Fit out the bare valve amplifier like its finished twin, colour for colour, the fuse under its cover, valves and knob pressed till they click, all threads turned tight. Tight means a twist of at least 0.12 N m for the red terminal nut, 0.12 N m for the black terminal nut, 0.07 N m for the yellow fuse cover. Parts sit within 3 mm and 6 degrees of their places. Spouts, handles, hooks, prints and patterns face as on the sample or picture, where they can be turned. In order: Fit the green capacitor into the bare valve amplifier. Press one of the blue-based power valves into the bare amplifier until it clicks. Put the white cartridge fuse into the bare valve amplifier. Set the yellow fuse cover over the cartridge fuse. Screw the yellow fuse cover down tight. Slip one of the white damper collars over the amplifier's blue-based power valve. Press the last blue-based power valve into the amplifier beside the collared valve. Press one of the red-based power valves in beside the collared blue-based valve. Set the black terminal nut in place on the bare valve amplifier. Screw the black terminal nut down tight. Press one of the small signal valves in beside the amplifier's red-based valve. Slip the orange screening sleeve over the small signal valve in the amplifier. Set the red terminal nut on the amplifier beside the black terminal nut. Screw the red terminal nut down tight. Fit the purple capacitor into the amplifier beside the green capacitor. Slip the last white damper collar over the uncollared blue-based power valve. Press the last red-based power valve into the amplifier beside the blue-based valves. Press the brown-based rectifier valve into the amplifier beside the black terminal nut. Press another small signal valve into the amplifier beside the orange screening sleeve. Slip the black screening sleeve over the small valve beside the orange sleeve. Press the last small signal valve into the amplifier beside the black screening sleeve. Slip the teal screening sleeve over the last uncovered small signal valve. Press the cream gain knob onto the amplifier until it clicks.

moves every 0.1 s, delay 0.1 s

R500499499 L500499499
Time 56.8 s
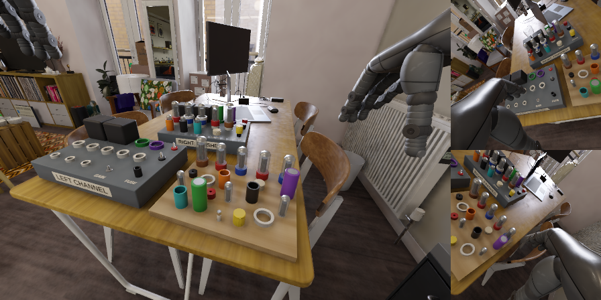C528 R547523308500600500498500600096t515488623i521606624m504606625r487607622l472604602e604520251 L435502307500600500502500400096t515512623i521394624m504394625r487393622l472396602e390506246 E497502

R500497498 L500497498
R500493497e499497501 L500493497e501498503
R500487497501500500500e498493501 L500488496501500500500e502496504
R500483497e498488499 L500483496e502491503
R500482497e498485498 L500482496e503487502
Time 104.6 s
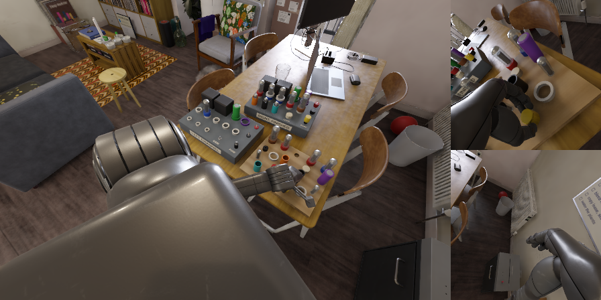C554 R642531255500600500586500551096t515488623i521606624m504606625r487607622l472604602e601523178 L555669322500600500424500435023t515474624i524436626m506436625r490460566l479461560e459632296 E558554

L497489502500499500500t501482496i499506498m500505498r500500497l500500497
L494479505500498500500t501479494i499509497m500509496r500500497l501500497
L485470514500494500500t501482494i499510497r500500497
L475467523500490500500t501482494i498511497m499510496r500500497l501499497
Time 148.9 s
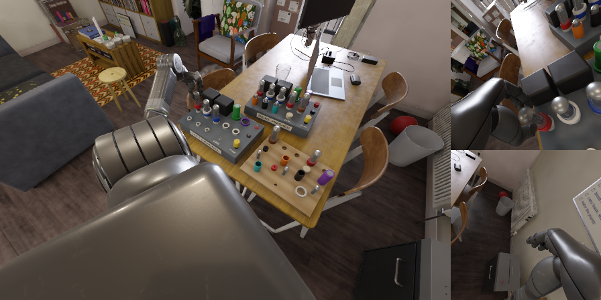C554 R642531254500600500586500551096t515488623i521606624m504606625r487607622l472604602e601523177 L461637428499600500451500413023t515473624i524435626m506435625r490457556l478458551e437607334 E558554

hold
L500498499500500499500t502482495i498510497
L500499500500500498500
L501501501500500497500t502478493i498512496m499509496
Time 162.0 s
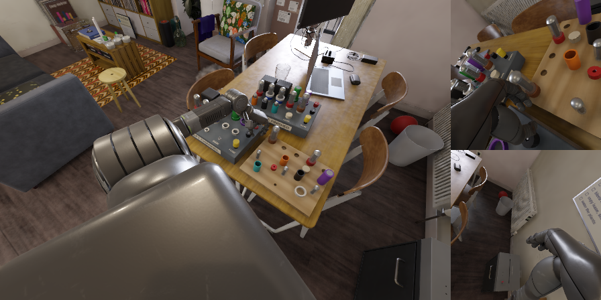C554 R641531254500600500586500551096t515488623i521606624m504606625r487607622l472604602e601523178 L529656382500600500403500476026t518470624i524429626m506429625r490460566l478461559e441608336 E558554

L487500512t497507500
L495499517t495506500
L504499518t493503500
L513499514t494499500
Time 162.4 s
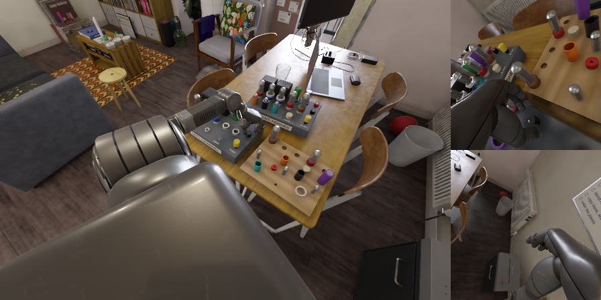C554 R642531255500600500586500551096t515488623i521606624m504606625r487607622l472604602e601523178 L524657385500600500403500476036t520481625i524429626m506429625r490460566l478461559e439606336 E558554

L518499506t495495499
L519499496t498493499
L515498486t502492499
L506498479t505493500
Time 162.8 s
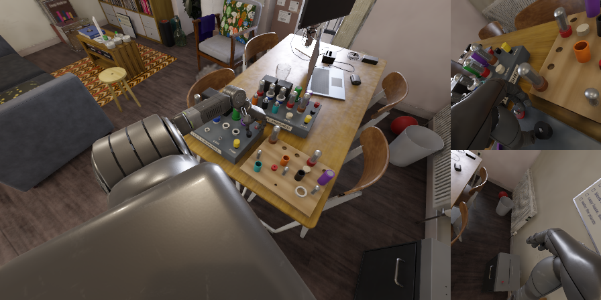C554 R642531255500600500586500551096t515488623i521606624m504606625r487607622l472604602e601523177 L530657388500600500403500476037t509482624i524429626m506429625r490460566l478461559e445607338 E558554

L495499478t508497501
L485500484t508503501
L481501493t505507502
L481500504t501510502
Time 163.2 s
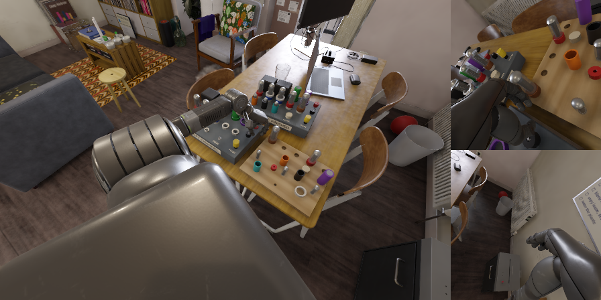C554 R641531254500600500586500551096t515488623i521606624m504606625r487607622l472604602e601523177 L529656382500600500403500476024t517468623i524429626m506429625r490460566l478461559e441608336 E558554

L484500509t498509501
L486500507t496508501
L490500502t495504500
L495499498t497500500
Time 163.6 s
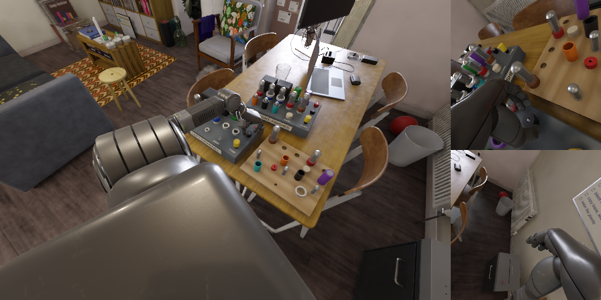C554 R642531255500600500586500551096t515488623i521606624m504606625r487607622l472604602e601523177 L523657384500600500403500476035t518479625i524429626m506429625r490460566l478461559e437606335 E558554

Lt498497500
hold
hold
hold
hold
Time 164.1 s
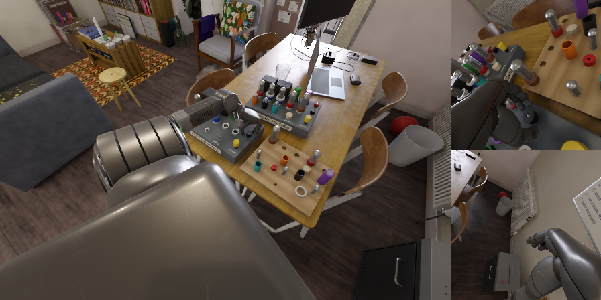C554 R642531255500600500586500551096t515488623i521606624m504606625r487607622l472604602e601523177 L522657384500600500403500476033t515478625i524429626m506429625r490460566l478461559e436605335 E558554

hold
L500499498
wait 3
L506499508
L513500515
L518499516
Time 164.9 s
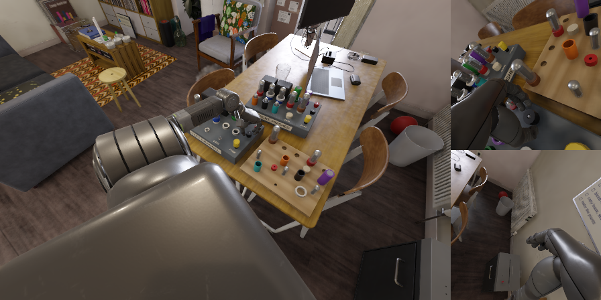C554 R642531255500600500586500551096t515488623i521606624m504606625r487607622l472604602e601523178 L524657386500600500403500476034t515478625i524429626m506429625r490460566l478461559e437606335 E558554

L519499509t500497499
L520499498
L518499488t504494499
L509499480t506495499
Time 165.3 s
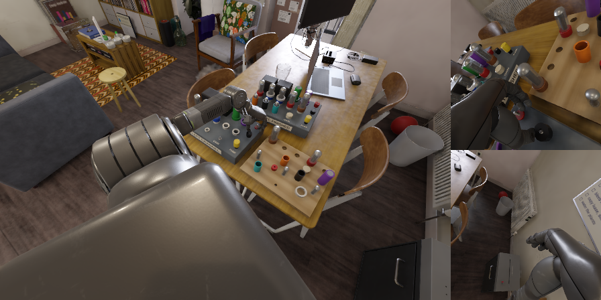C554 R642531255500600500586500551096t515488623i521606624m504606625r487607622l472604602e601523177 L531657388500600500403500476034t510478624i524429626m506429625r490460566l478461559e445606338 E558554

L498499477t507498500
L487500483t506502501
L480500492t503505501
L477500501t500505501
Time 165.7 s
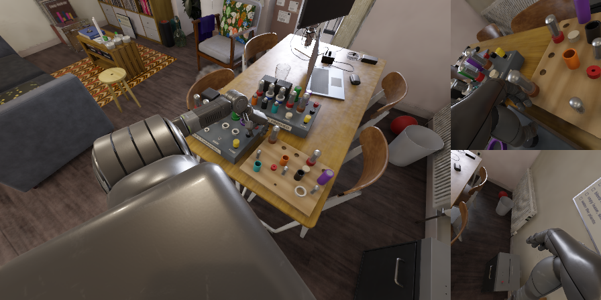C554 R641531254500600500586500551096t515488623i521606624m504606625r487607622l472604602e601523178 L529657382500600500403500476028t519472623i524429626m506429625r490460566l478461559e441608336 E558554

L477500506500497500500t497506501
L484500506500482500500t496505501
L494500502500466500500t496503501e499519478
L500499498500456500500t498500500e511531470
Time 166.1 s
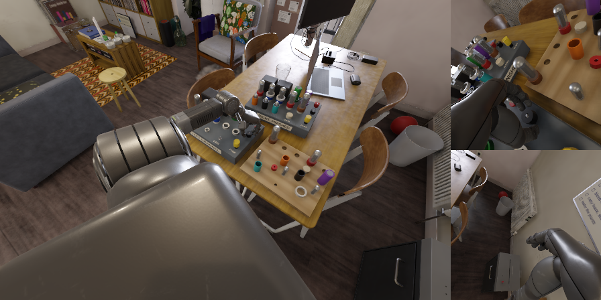C554 R642531255500600500586500551096t515488623i521606624m504606625r487607622l472604602e601523177 L522658384500600500408500461034t517478625i523429626m506429625r490460566l478461559e435606334 E558554

L501498498500453500500
L501497499501452500500
L501498500501453500500
L501498500501452501500
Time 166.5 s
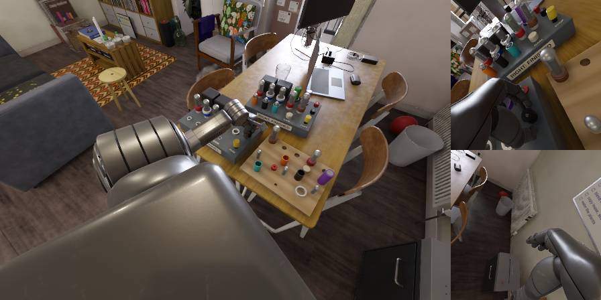C554 R642531255500600500586500551096t515488623i521606624m504606625r487607622l472604602e601523178 L522657384500600500449500414033t516478624i523429626m506429625r490460566l478461559e442619322 E558554

L501498499500456501500
L502498499500471501500
L501499499
hold
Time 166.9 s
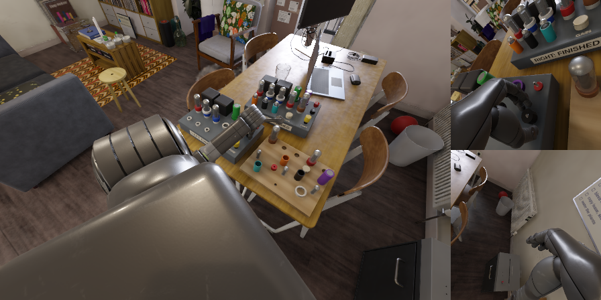C554 R642531255500600500586500551096t515488623i521606624m504606625r487607622l472604602e601523178 L522657384500600500497500400033t515478624i523429626m506429625r490460566l478461559e458627314 E558554

Lt500497500i500503500m500503500
Lt500491500i500506500m500508500
Lt499489500m500510500
Lt499495500i500506500m500505500
